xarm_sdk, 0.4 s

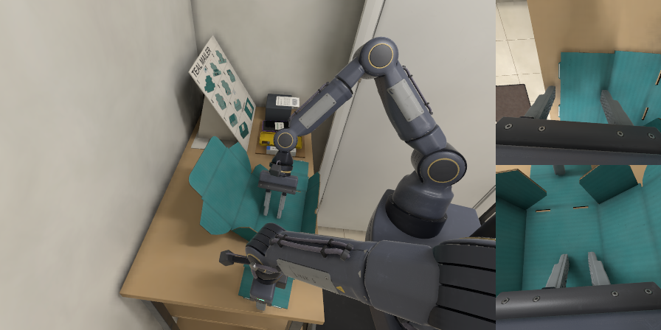R 468 3 18, -4 59 -81, 100 8 1, 30. L 428 224 14, 0 -5 -100, 6 -100 5, 70. Base. Camera 387 474 680, 23 -68 -70, -95 -33 0
right.set_servo_cartesian([468.3, 2.8, 18.1, 179.5, -36.0, 94.8])
right.set_gripper_position(231)
left.set_servo_cartesian([427.5, 224.1, 14.3, 177.1, 0.0, 3.4])
left.set_gripper_position(540)
base.move(0.0, 0.0, 0.0)

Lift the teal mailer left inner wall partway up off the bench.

right.set_servo_cartesian([467.1, 3.0, 5.5, 179.6, -35.2, 94.7])
right.set_gripper_position(232)
left.set_servo_cartesian([428.6, 215.3, 14.6, 176.8, -0.1, 3.4])
left.set_gripper_position(539)
